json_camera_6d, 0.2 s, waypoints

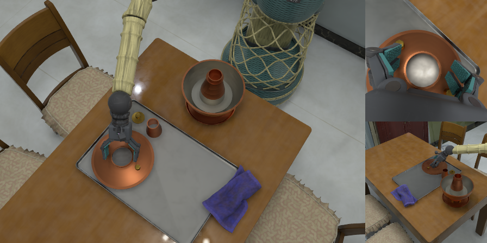R -244 142 1401, -6 91 40, -100 -7 3, 108. Camera 2181, 0 -41 -91
{"arm": {"position": [-0.244, 0.142, 1.401], "rotation": [-0.055, 0.401, -0.914, -0.997, -0.073, 0.028], "gripper": 0.108}}

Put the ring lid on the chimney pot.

{"arm": {"position": [-0.244, 0.142, 1.401], "rotation": [-0.055, 0.402, -0.914, -0.997, -0.075, 0.027], "gripper": 0.068}}
